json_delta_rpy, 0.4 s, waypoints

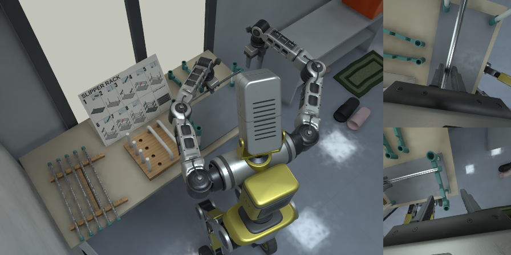R 542 -307 265, 0 0 -100, 21 -98 0, 64. L 550 -84 166, 4 -19 -98, -98 -22 0, 20. Base. Camera -409 467 1573, 48 -23 -85, -43 -90 0

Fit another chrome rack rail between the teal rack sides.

{"right": {"position": {"x": 0.1, "y": 0.1, "z": 0.0}}, "left": {"position": {"x": 0.1, "y": 0.1, "z": 10.4}, "rotation": {"roll": 0.1, "pitch": -0.2, "yaw": 0.2}, "grip": 0.27}}
